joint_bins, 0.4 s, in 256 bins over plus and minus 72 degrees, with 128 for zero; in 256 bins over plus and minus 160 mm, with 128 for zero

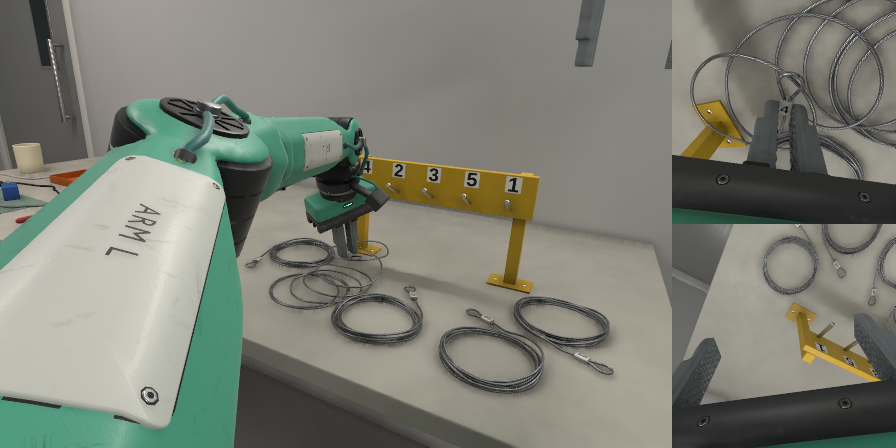R joints 138 22 -125 61 -46 102 -151, 657 -224 363, 0 0 -100, 0 100 0, 110. L joints 98 4 -111 33 -66 67 -133, 868 71 48, 27 -18 -95, -32 91 -26, 10. Torso joints 452. Camera 171 196 333, 94 -14 -32, -14 -99 2

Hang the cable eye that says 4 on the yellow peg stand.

128 128 128 128 128 128 128 255 134 132 129 136 131 127 171 0 128
